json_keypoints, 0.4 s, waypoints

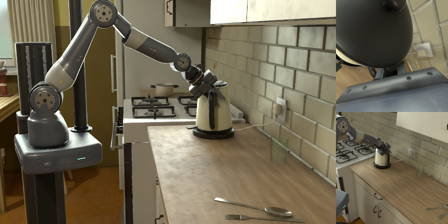R 243 641 167, 22 70 -68, 44 55 71, 24. Camera 1430 -225 446, -86 46 -22, 47 88 0
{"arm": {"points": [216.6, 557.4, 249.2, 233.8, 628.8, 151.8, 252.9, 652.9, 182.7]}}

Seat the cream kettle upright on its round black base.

{"arm": {"points": [216.5, 554.7, 247.2, 237.0, 633.3, 158.3, 246.1, 644.3, 172.4]}}
